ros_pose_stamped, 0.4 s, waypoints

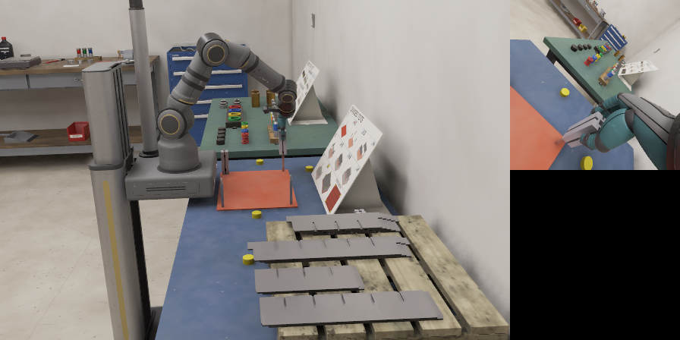R 424 206 924, 0 -1 -100, 1 100 -1, 21, tips 13 22 104, 20 55 106, 5 55 106. Base. Camera 284 -1711 1444, 2 95 -32, 100 -3 -3
pose: {position: {x: 0.4245, y: 0.2058, z: 0.9237}, orientation: {x: -0.004, y: -1.000, z: 0.004, w: 0.002}}
gripper: {position: 0.0209}
thumb: {thumb_x: 0.0127, thumb_y: 0.0217, thumb_z: 0.1043}
index: {index_x: 0.0201, index_y: 0.0552, index_z: 0.1055}
middle: {middle_x: 0.0048, middle_y: 0.0554, middle_z: 0.1056}
base: {forward: 0.0000, left: 0.0000, turn_left: 0.000}

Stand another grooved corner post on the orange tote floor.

pose: {position: {x: 0.4242, y: 0.2058, z: 0.9040}, orientation: {x: -0.004, y: -1.000, z: 0.004, w: 0.001}}
gripper: {position: 0.0064}
thumb: {thumb_x: 0.0138, thumb_y: 0.0351, thumb_z: 0.1006}
index: {index_x: 0.0190, index_y: 0.0478, index_z: 0.1034}
middle: {middle_x: 0.0046, middle_y: 0.0484, middle_z: 0.1032}
